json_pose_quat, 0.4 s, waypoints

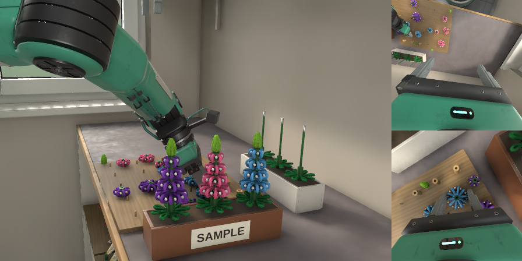R 647 -307 31, 47 -19 -86, -37 -93 1, 53. L 626 61 431, 0 0 -100, 0 100 0, 110. Base. Camera 315 -996 358, 38 89 -25, 92 -39 2
{"right": {"position": [0.647, -0.307, 0.031], "rotation": [0.053, 0.948, -0.179, 0.259], "gripper": 0.053}, "left": {"position": [0.626, 0.061, 0.431], "rotation": [0.001, 0.000, -1.000, -0.001], "gripper": 0.110}, "base": [0.000, 0.000, 0.000]}

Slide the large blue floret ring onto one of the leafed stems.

{"right": {"position": [0.727, -0.353, 0.150], "rotation": [0.027, 0.962, -0.087, 0.259], "gripper": 0.043}}
